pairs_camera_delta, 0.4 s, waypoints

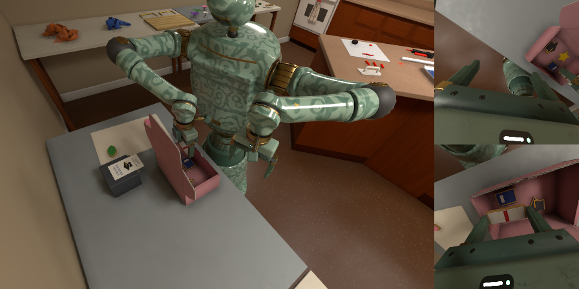R -127 10 839, -9 67 74, 54 66 -53, 79. L 98 63 645, -8 68 73, -85 -43 30, 110. Base. Camera 755, 8 -68 -73

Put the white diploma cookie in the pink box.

R: position x=+64 y=+53 z=-40 rotation rx=+0.0 ry=-2.6 rz=-3.3 grip=-3 | L: position x=+0 y=+0 z=+0 rotation rx=+0.0 ry=+0.0 rz=+0.0 | base forward=+0 left=+0 turn_left=+0.0
